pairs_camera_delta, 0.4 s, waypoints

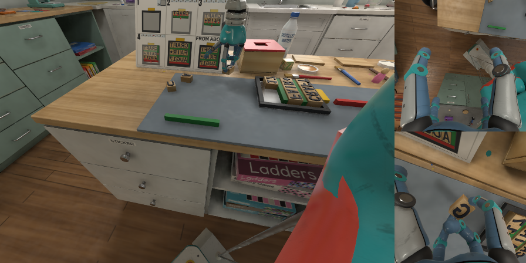R 115 -239 531, 1 70 71, 81 41 -41, 68, tips 0 -98 105, 29 0 126, 0 -17 79, -20 0 126. L -322 -317 -60, 0 71 70, 74 -47 47, 126, tips 0 73 123, 73 0 123, 0 -73 123, -73 0 123. Base. Head -42 45. Camera 274, 0 -71 -71

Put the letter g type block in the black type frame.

R: position x=+66 y=+29 z=-30 rotation rx=+2.0 ry=+25.0 rz=+20.7 grip=+1 thumb thumb_x=+0 thumb_y=+1 thumb_z=+0 index index_x=-14 index_y=+0 index_z=-4 middle middle_x=+0 middle_y=+0 middle_z=+0 ring ring_x=+16 ring_y=+0 ring_z=-7 | L: position x=+0 y=+0 z=+0 | base forward=+0 left=+0 turn_left=+0.0
